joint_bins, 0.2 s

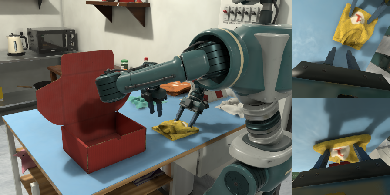R joints 44 39 -75 107 -109 54 -34, 364 -26 26, -2 58 -81, -100 -3 -1, 75. L joints 64 47 -79 116 73 -76 -15, 395 125 109, 4 -24 -97, -99 -15 -1, 35. Torso joints 440. Base. Camera -428 869 570, 72 -60 -33, -63 -78 3

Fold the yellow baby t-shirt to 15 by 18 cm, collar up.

125 130 127 135 120 127 137 174 128 128 128 128 128 128 128 81 128 128 128 128
